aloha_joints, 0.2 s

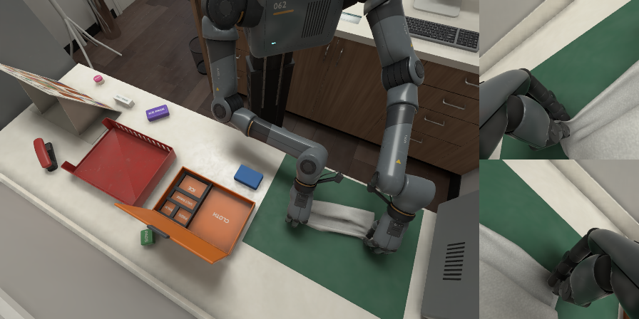R joints 25 13 -39 84 -9 -84 75, 612 -106 21, 1 1 -100, 86 -51 0, 0, tips 13 45 122, 24 48 123, 6 57 126, -13 52 121. L joints 51 22 -48 56 51 -45 2, 730 85 20, 1 -1 -100, -85 53 -1, 0, tips 16 -39 123, 24 -54 126, 6 -53 125, -13 -52 121. Torso joints 797. Base. Camera 747 -298 800, -45 5 -89, 22 97 -5
[0.888, 0.389, -0.841, 0.976, 0.896, -0.786, 0.039, 0.00, 0.016, -0.039, 0.123, 0.024, -0.054, 0.126, 0.006, -0.053, 0.125, -0.013, -0.052, 0.121, 0.443, 0.226, -0.680, 1.472, -0.165, -1.462, 1.308, 0.00, 0.013, 0.045, 0.122, 0.024, 0.048, 0.123, 0.006, 0.057, 0.126, -0.013, 0.052, 0.121, 0.797, 0.000, 0.000, 0.000]

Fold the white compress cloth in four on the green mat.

[0.907, 0.369, -0.844, 0.934, 0.906, -0.774, 0.023, 0.07, 0.016, -0.033, 0.123, 0.025, -0.061, 0.124, 0.006, -0.061, 0.125, -0.014, -0.060, 0.121, 0.450, 0.229, -0.672, 1.455, -0.158, -1.449, 1.304, 0.07, 0.018, 0.032, 0.124, 0.025, 0.063, 0.125, 0.006, 0.059, 0.124, -0.014, 0.060, 0.121, 0.797, 0.000, 0.000, 0.000]
